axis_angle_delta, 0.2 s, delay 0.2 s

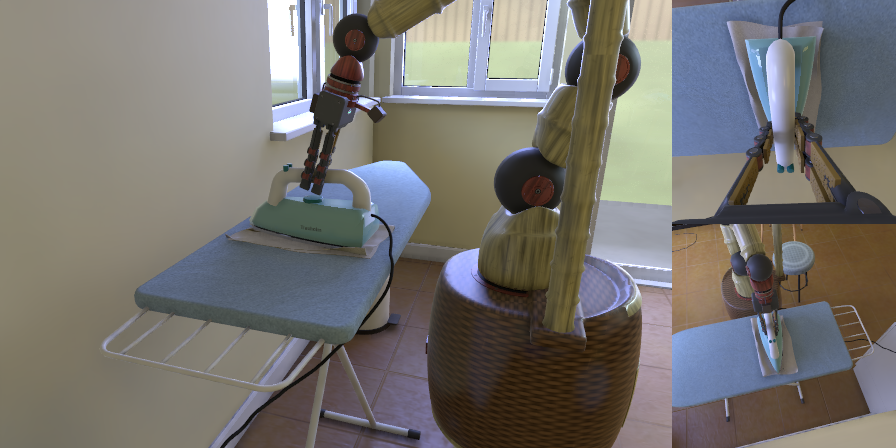R 434 60 1002, 29 -1 -96, 4 100 0, 28. Camera 76 984 1254, 31 -89 -33, -95 -32 0

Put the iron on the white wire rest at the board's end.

position: 0.0 1.8 5.7; rotation: -0.40 -0.90 0.17 0.2; gripper: 0.0
